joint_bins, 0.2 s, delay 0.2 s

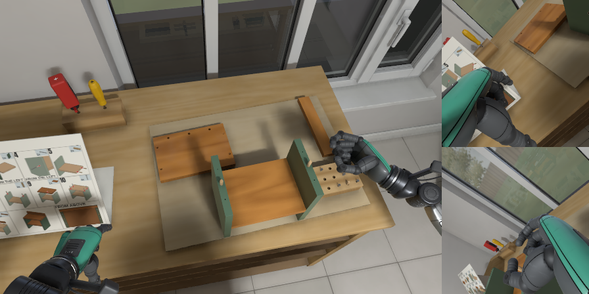R joints 28 59 -19 95 140 -30 18, 581 -241 265, 17 98 6, 99 -17 -3, 12, tips 18 28 106, 17 66 108, 7 44 74, -10 40 66, -22 39 60. L joints 58 79 -43 117 76 -68 22, 486 306 186, 0 0 -100, -97 24 0, 71, tips 15 12 123, 15 -105 124, 5 -44 77, -10 -40 70, -22 -39 66. Torso joints 279. Base. Camera 304 85 880, 49 -11 -87, -21 -98 1

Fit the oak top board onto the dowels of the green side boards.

128 128 128 128 128 128 128 48 128 122 135 126 136 136 128 128 128 128 128 128 128 128 128 128 128 128 128 128 128 128 192 128 128 128 128 128 128 128 128 128 128 128 127 129 128 127 128 128 128 128
